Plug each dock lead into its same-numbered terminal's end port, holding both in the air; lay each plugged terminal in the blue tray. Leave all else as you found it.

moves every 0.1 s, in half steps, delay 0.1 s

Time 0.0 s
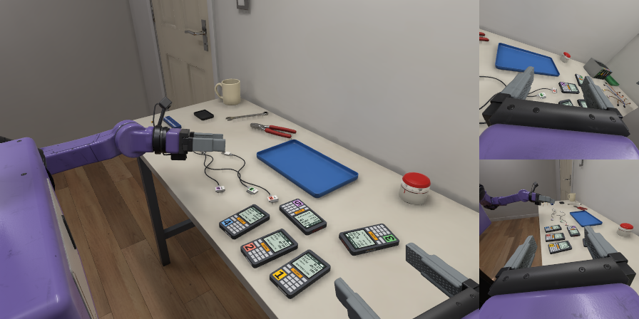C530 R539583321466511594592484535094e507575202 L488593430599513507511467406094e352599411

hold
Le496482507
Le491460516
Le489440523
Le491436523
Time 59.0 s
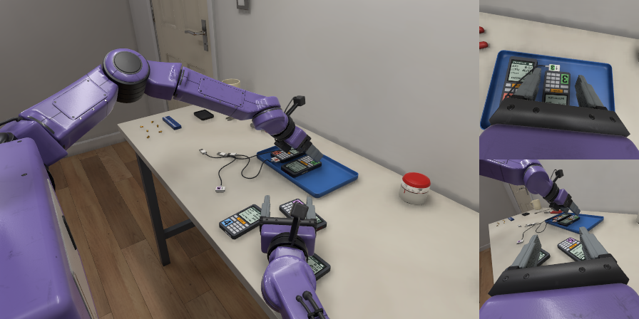C530 R522610391513503599599500487076e531603254 L547619459561572531546500411068e436549427

R514510513468476502500 L421488461500584504500
R515510511465474500500 L414494457500590504500e399566545
R517510510464472498500 L409494454500594504500e415562531
R519510511463472497500 L399496450500602504500
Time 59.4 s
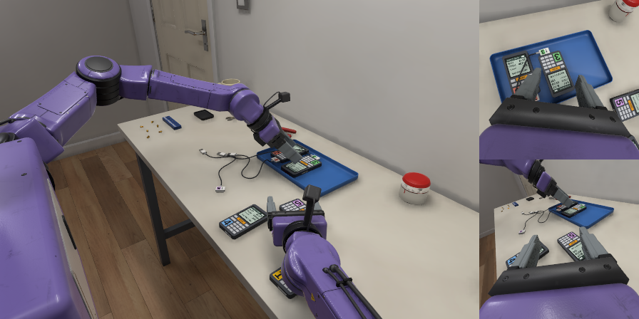C530 R524612394499521598600500502076e538584259 L534616453567575501500501400068e418555436

R522510510461472496500 L392494451500606504500
R524510510460470493500 L386494449500610504500
R525510508459470490500 L383496450500610504500
R525510508459470490500 L381496454501612505500
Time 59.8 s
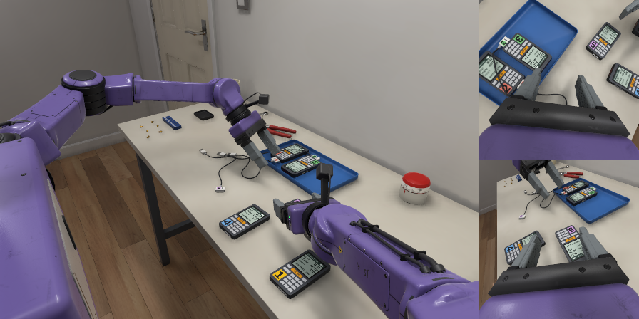C530 R527614396482543589598500520076e538556270 L515615444552577463441501419068e408561439

R524510507459470487500 L381496458502610504500
R522512506464472486500 L388502462502602504500
R518516506467474485500 L398510468502592504500
R514522504477480489500 L422522475502572504500
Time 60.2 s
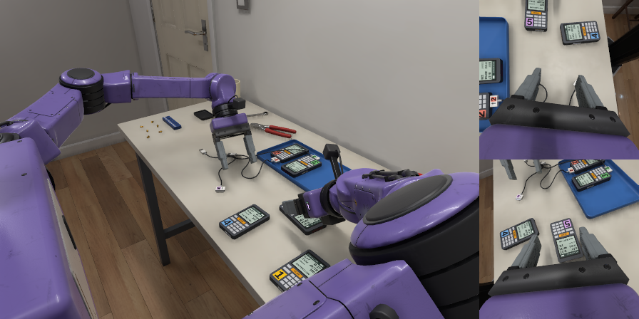C530 R532616397471564571593500538076e529540287 L494615436518579441404502473068e407560439

R510526503482486492500 L445530484502550504500
R506526501 L468532491501528503500
R502520501 L486528496
L496518500
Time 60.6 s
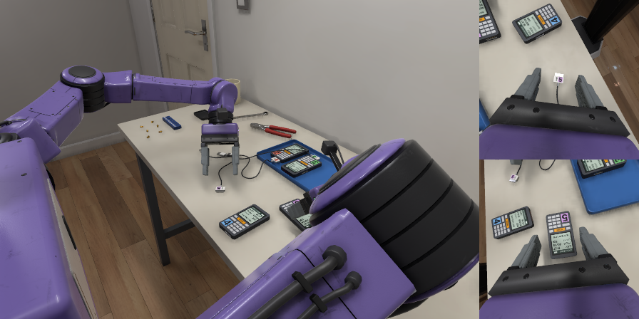C530 R534620398468574560588500547076e525541295 L483619433496580440400501508068e408559438

hold
hold
R501500498
hold
hold
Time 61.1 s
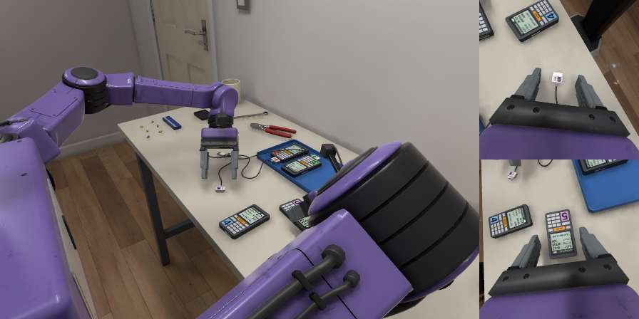C530 R534622398468574560588500547076e526541296 L483622433494580440400500510068e409559438

R500500500
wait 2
R499506502 L501506498500500500469
R499512502 L500512496500498500500
R498522503 L501522494500496500500
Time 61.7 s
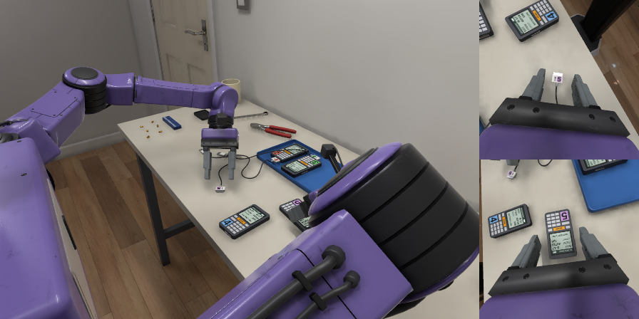C530 R534622398468574560588500547076e526542296 L483622433494580440400500510039e409560438

R497526505 L501528494500494500500
R497526505 L500526496
R498520503 L500520496500496500500
R499510502
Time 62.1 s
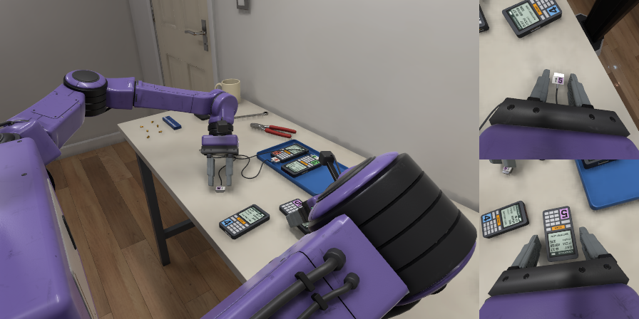C530 R534627399468574559588500547076e526544297 L483627432496580440400500507037e408561439

hold
L500500500
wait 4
R500500500500500500460 L500500500500500500463
R500500500500500500460
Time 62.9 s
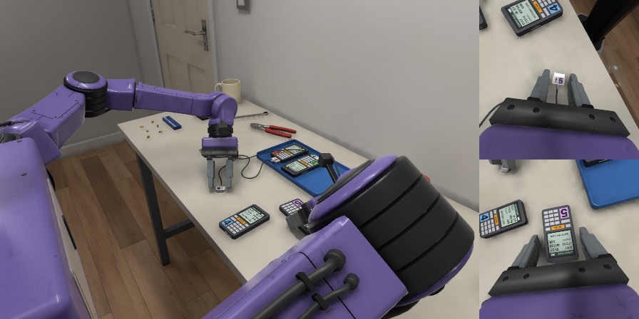C530 R533627399468574560588500547076e526545298 L483628431496580439400500506037e408562439

R500500500500500500460
R500500500500500500490
R500496500500500500490 L500496500
R500490500500500500490 L500488500
